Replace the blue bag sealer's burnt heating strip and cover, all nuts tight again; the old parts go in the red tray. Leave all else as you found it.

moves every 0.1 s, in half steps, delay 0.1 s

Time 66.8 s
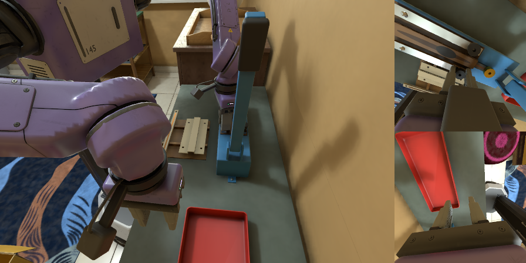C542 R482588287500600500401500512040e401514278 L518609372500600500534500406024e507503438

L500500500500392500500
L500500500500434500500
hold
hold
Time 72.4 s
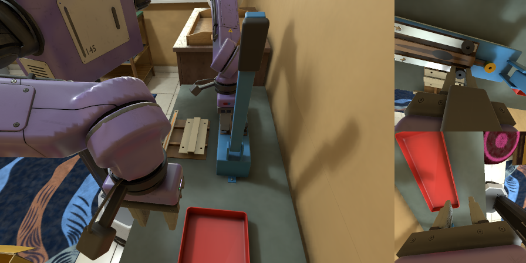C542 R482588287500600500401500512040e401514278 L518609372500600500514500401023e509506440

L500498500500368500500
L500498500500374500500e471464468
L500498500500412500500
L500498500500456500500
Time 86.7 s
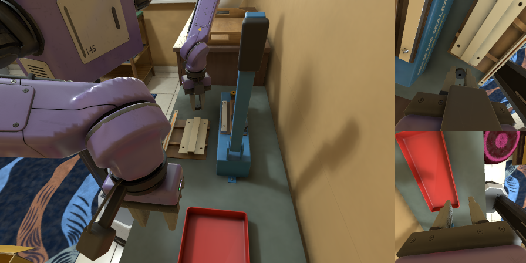C542 R482588287500600500401500512040e401514278 L495620411500600499400500491023e514513475

L489558518e509538492
L495550507500508500500e507536484
L498538501500502500500e507524487
L500520500e503514494
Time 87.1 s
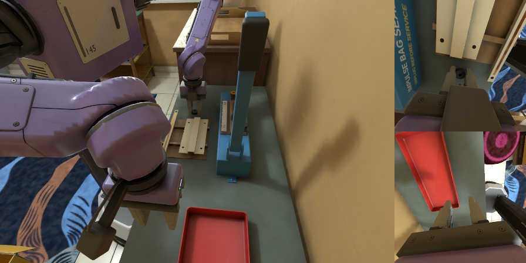C542 R482588287500600500401500512040e401514278 L493630414500600500401500511023e515519473

L500508500
hold
hold
hold
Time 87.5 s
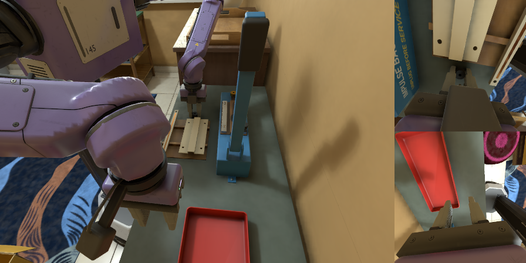C542 R482588287500600500401500512040e401514278 L493631414500600500401500512023e515520473

L500500500500500500500
hold
hold
hold
L500500500500500500511
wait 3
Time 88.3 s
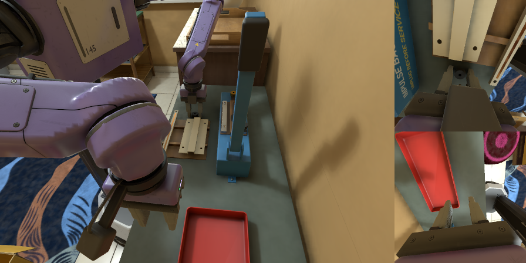C542 R482588287500600500401500512040e401514278 L493631414500600500401500512034e515520473

L500490500
L500464500500498500500
L506436494500510500500
L517420481500542500500e487452517
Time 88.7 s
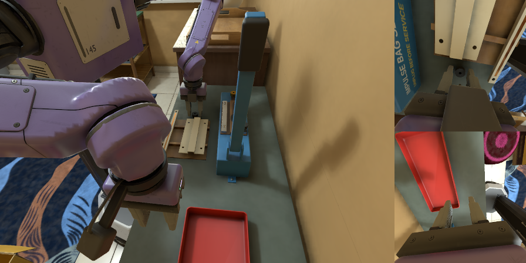C542 R482588287500600500401500512040e401514278 L494626414500600499401500513034e514516475

L530420467500576500500e488460511
L540426457501602502500e493474504
L548432450503616501500e497484495
L552436445502624499500e501492493
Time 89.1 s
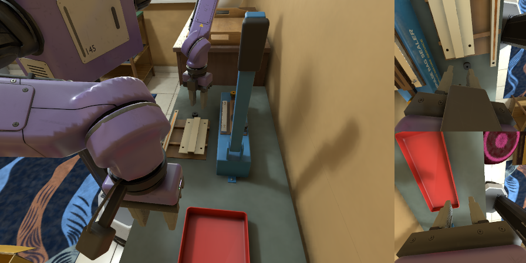C542 R482588287500600500401500512040e401514278 L500612407500600500422500562034e513510476

L553442443500626500500e504502486
L556452441500626500500e507512480
L558464440500626500500e510522474
L562478435500626500500e513530465
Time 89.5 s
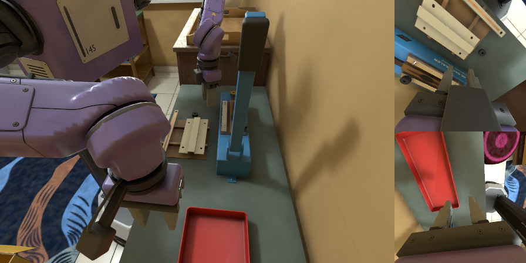C542 R482588287500600500401500512040e401514278 L509603397500600500487500599034e514512472

L565488431500626500500e514540455
L565496429498626501500
L565498429497626499500
L568500429497626499500e507548443
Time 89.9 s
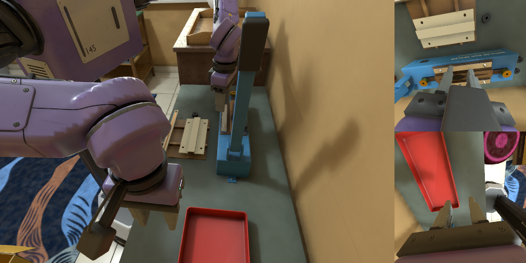C542 R482588287500600500401500512040e401514278 L521601385499600500559500581034e516519463

L565502431499622498500e503548441
L560506439499612498500e500548447
L548512450499594498500e498542448
L533522465499562498500
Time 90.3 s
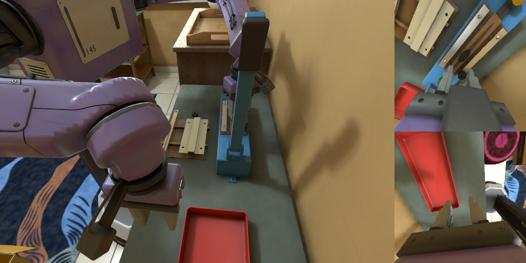C542 R482588287500600500401500512040e401514278 L531602373499600500597500524034e516527453

L519532480499534498500
L509538492
L503536498
L502524499
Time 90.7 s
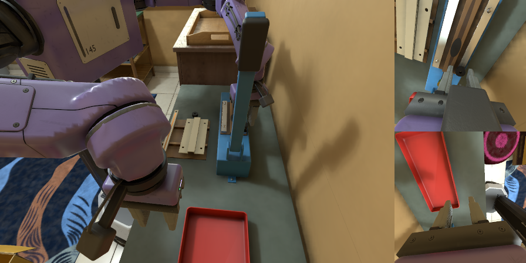C542 R482588287500600500401500512040e401514278 L534608371500600500600500510034e516531450

hold
hold
hold
L500498500500500500465
hold
